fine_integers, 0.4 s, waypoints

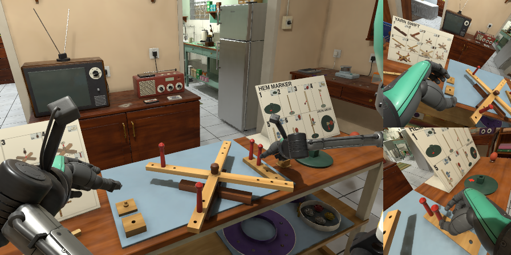R 413 -345 83, 71 -5 -70, -7 -100 0, 14, tips 15 27 124, 15 67 126, 7 44 74, -10 41 66, -22 39 60. L 443 263 284, 7 -79 -62, -100 -9 0, 48, tips 15 -15 124, 21 -78 125, 4 -78 125, -12 -79 122, -27 -81 109. Base. Camera 62 443 552, 61 -68 -40, -75 -66 -2
41267,-34451,8260,28713,-977,12069,1379,1507,2655,12428,1497,6714,12570,670,4354,7414,-1011,4057,6619,-2155,3885,5977,44270,26268,28395,17629,-16115,8555,4814,1502,-1520,12439,2101,-7836,12522,411,-7832,12536,-1242,-7866,12163,-2747,-8075,10934,0,0,0

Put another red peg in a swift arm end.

42485,-34754,6409,28585,-893,12073,1360,1522,2676,12426,1491,6627,12570,667,4348,7416,-1017,4050,6553,-2094,3896,5911,44262,26273,28402,17630,-16115,8556,4791,1516,-1508,12438,2095,-7787,12526,408,-7839,12489,-1245,-7848,12161,-2749,-8079,10932,8,4,0
